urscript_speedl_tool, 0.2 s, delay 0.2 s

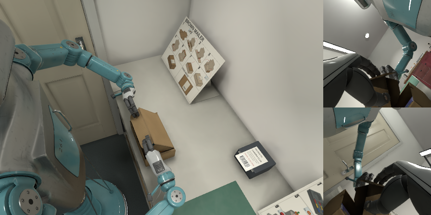R -33 788 403, -22 48 85, -36 -85 38, 51, tips 15 16 124, 21 79 126, 4 86 125. L -99 789 562, 44 48 -76, -1 85 53, 50, tips 15 -17 124, 21 -77 125, 4 -85 125. Base. Camera 1781, 2 79 61, 100 -2 0

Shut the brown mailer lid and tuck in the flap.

speedl(in_tool([0.001, -0.001, 0.002, 0.00, 0.00, 0.00]), a=5) # right
rq_move(163) # right
set_thumb([-0.004, -0.007, 0.001]) # right
set_index([0.000, 0.000, 0.000]) # right
set_middle([0.000, 0.000, 0.000]) # right
speedl(in_tool([-0.001, 0.002, -0.005, 0.00, 0.00, 0.00]), a=5) # left
rq_move(132) # left
set_thumb([0.000, 0.000, 0.000]) # left
set_index([0.000, -0.006, 0.007]) # left
set_middle([0.000, 0.000, 0.000]) # left
set_base([0.000, 0.000, 0.00])
